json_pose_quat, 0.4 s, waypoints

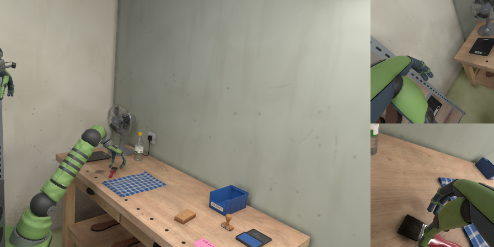R 581 -573 40, 0 0 -100, -16 -99 0, 56, tips 15 5 146, 23 76 144, 6 76 144. L 361 20 508, 0 0 -100, -100 0 0, 118, tips 15 27 141, 23 -110 144, 6 -110 144. Camera -1447 -579 816, 95 -21 -21, -19 -98 10
{"right": {"position": [0.581, -0.573, 0.040], "rotation": [0.000, 0.997, -0.082, 0.002], "gripper": 0.056, "thumb": [0.015, 0.005, 0.146], "index": [0.023, 0.076, 0.144], "middle": [0.006, 0.076, 0.144]}, "left": {"position": [0.361, 0.020, 0.508], "rotation": [0.000, 0.707, -0.707, -0.001], "gripper": 0.118, "thumb": [0.015, 0.027, 0.141], "index": [0.023, -0.110, 0.144], "middle": [0.006, -0.110, 0.144]}}

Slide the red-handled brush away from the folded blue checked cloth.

{"right": {"position": [0.589, -0.565, 0.015], "rotation": [0.008, 0.997, -0.070, 0.000]}, "left": {"rotation": [0.000, 0.708, -0.707, -0.001]}}
